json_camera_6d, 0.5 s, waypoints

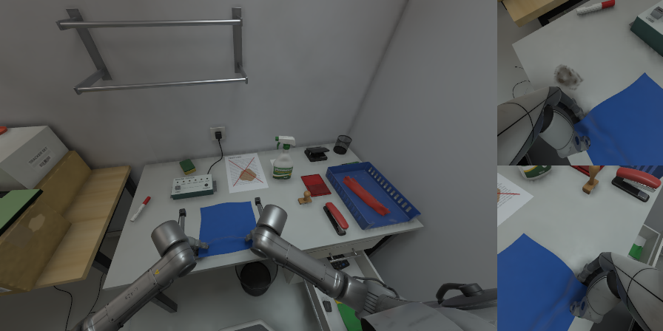R 14 294 726, -66 55 52, 73 29 62, 26, tips 15 29 135, 25 71 135, 6 72 135, -11 72 131. L -181 318 699, 61 38 70, 77 -49 -41, 27, tips 15 -29 134, 25 -72 136, 6 -72 136, -11 -72 131. Base. Head -11 43. Camera 1476, 0 -73 -68
{"right": {"position": [0.014, 0.294, 0.726], "rotation": [-0.184, -0.786, 0.590, 0.732, 0.291, 0.616], "gripper": 0.026, "thumb": [0.015, 0.029, 0.135], "index": [0.025, 0.071, 0.135], "middle": [0.006, 0.072, 0.135], "ring": [-0.011, 0.072, 0.131]}, "left": {"position": [-0.181, 0.318, 0.699], "rotation": [-0.185, -0.785, 0.591, 0.771, -0.489, -0.408], "gripper": 0.027, "thumb": [0.015, -0.029, 0.134], "index": [0.025, -0.072, 0.136], "middle": [0.006, -0.072, 0.136], "ring": [-0.011, -0.072, 0.131]}, "base": [0.000, 0.000, 0.000], "head": [-0.200, 0.749]}

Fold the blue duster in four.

{"right": {"position": [0.026, 0.293, 0.728], "rotation": [-0.187, -0.786, 0.589, 0.870, 0.146, 0.471], "gripper": 0.026, "thumb": [0.015, 0.029, 0.135], "index": [0.025, 0.071, 0.135], "middle": [0.006, 0.072, 0.135], "ring": [-0.011, 0.072, 0.131]}, "left": {"position": [-0.193, 0.320, 0.697], "rotation": [-0.188, -0.789, 0.585, 0.899, -0.378, -0.221], "gripper": 0.027, "thumb": [0.015, -0.030, 0.134], "index": [0.025, -0.071, 0.136], "middle": [0.007, -0.072, 0.136], "ring": [-0.011, -0.072, 0.131]}, "base": [0.000, 0.000, 0.000], "head": [-0.200, 0.749]}
